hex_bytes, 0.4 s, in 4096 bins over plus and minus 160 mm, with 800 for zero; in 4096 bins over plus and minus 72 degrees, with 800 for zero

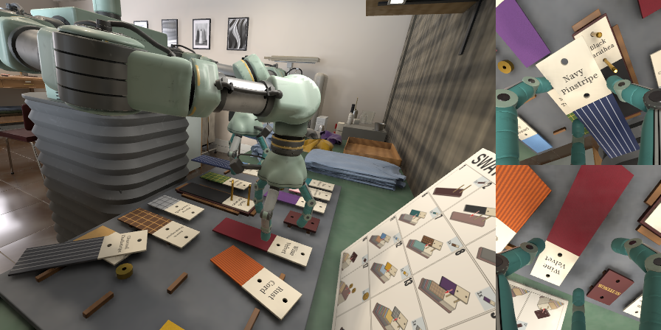R 80 265 416, -1 100 0, 44 0 90, 92, tips 0 -54 146, 47 27 147, -46 27 147. L 4 219 612, 0 100 0, -44 0 -90, 75, tips 0 47 147, 38 -23 146, -38 -22 146. Base. Camera 330, 3 34 94, 100 -8 0

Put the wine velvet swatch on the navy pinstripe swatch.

7687B78788008008005A080080080080080080080080080082598688680080080095A800800800800800800800800800800800800
